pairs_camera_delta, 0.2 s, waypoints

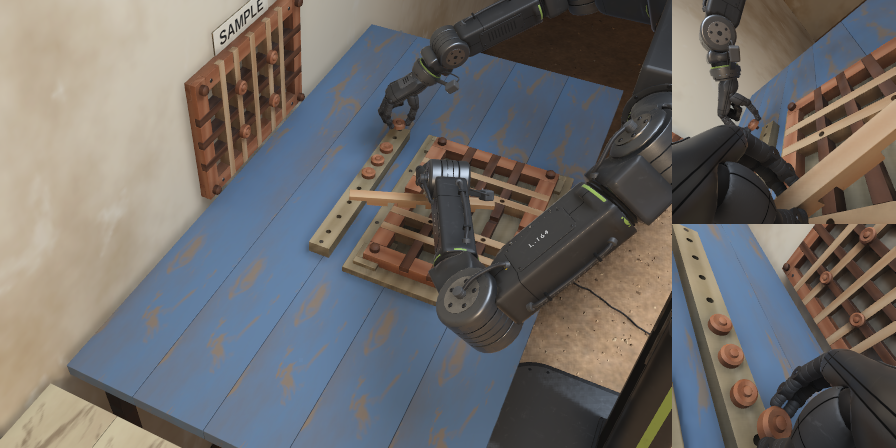R 140 -226 1676, -1 71 71, -99 9 -11, 24, tips 13 20 105, 20 56 105, 5 57 105, -8 35 48, -18 35 43. L 194 -50 1462, -4 58 81, -3 81 -58, 13, tips 12 -24 105, 21 -49 105, 6 -50 105, -9 -37 47, -18 -35 42. Base. Camera 1102, 1 -71 -71

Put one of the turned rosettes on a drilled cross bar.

R: position x=+24 y=+23 z=-44 rotation rx=+0.0 ry=+0.0 rz=+0.0 grip=-15 thumb thumb_x=+0 thumb_y=+11 thumb_z=-2 index index_x=-1 index_y=-6 index_z=-2 middle middle_x=+0 middle_y=-5 middle_z=-2 ring ring_x=-1 ring_y=+1 ring_z=-1 little little_x=+0 little_y=+0 little_z=+0 | L: position x=+74 y=-13 z=+19 rotation rx=+2.2 ry=+11.7 rz=+11.0 grip=-13 thumb thumb_x=+2 thumb_y=-18 thumb_z=-6 index index_x=-2 index_y=+11 index_z=-4 middle middle_x=-1 middle_y=+8 middle_z=-4 ring ring_x=+0 ring_y=+0 ring_z=+0 little little_x=+0 little_y=+0 little_z=+0 | base forward=+0 left=+0 turn_left=+0.0
